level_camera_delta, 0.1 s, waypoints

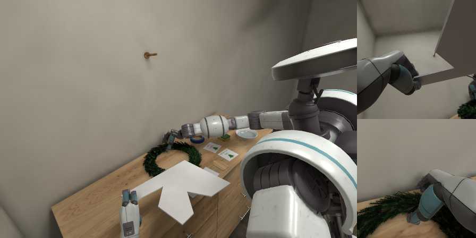R -144 770 1132, -55 83 -5, -22 -9 97, 92, tips 22 2 153, 30 115 155, 6 114 155. L -226 591 524, -23 17 96, 5 98 -17, 0, tips 22 -44 152, 29 -63 154, 7 -65 151. Camera 805, -3 44 90, 100 7 0

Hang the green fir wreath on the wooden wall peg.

R501499500500501500499t500499500i500495500m499501500 L500500500500500500500t503484495i500511495m500509495
